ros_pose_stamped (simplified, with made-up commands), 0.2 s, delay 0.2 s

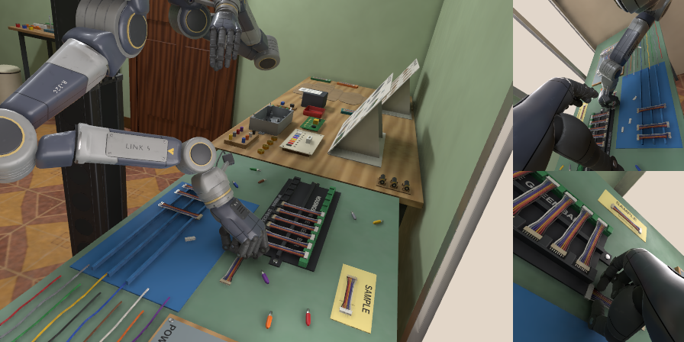R 396 -288 -3, 2 0 -100, 98 -17 2, 5, tips 15 32 107, 18 59 108, 7 45 63, -10 43 56, -22 41 51. L 223 20 319, 6 -25 -97, -23 94 -26, 96, tips 15 12 123, 21 -106 124, 4 -106 125, -13 -107 122, -28 -104 102. Base. Camera 474 -884 490, -11 89 -44, 98 18 12
right_pose: {position: {x: 0.3961, y: -0.2879, z: -0.0035}, orientation: {x: 0.766, y: 0.643, z: 0.006, w: 0.006}}
right_gripper: {position: 0.0053}
right_thumb: {thumb_x: 0.0147, thumb_y: 0.0321, thumb_z: 0.1072}
right_index: {index_x: 0.0182, index_y: 0.0595, index_z: 0.1084}
right_middle: {middle_x: 0.0065, middle_y: 0.0452, middle_z: 0.0627}
right_ring: {ring_x: -0.0100, ring_y: 0.0431, ring_z: 0.0557}
right_little: {little_x: -0.0218, little_y: 0.0415, little_z: 0.0512}
left_pose: {position: {x: 0.2232, y: 0.0196, z: 0.3190}, orientation: {x: -0.119, y: 0.984, z: -0.129, w: 0.015}}
left_gripper: {position: 0.0960}
left_thumb: {thumb_x: 0.0151, thumb_y: 0.0120, thumb_z: 0.1231}
left_index: {index_x: 0.0211, index_y: -0.1057, index_z: 0.1242}
left_middle: {middle_x: 0.0040, middle_y: -0.1062, middle_z: 0.1253}
left_ring: {ring_x: -0.0125, ring_y: -0.1069, ring_z: 0.1215}
left_little: {little_x: -0.0281, little_y: -0.1044, little_z: 0.1022}
base: {forward: 0.0000, left: 0.0000, turn_left: 0.000}

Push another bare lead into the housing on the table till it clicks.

right_pose: {position: {x: 0.3945, y: -0.2977, z: -0.0041}, orientation: {x: 0.766, y: 0.642, z: 0.005, w: 0.006}}
right_gripper: {position: 0.0091}
right_thumb: {thumb_x: 0.0147, thumb_y: 0.0301, thumb_z: 0.1072}
right_index: {index_x: 0.0184, index_y: 0.0611, index_z: 0.1090}
right_middle: {middle_x: 0.0066, middle_y: 0.0448, middle_z: 0.0630}
right_ring: {ring_x: -0.0102, ring_y: 0.0434, ring_z: 0.0554}
right_little: {little_x: -0.0214, little_y: 0.0412, little_z: 0.0516}
left_pose: {position: {x: 0.2232, y: 0.0198, z: 0.3189}, orientation: {x: -0.119, y: 0.984, z: -0.129, w: 0.015}}
base: {forward: 0.0000, left: 0.0002, turn_left: 0.000}
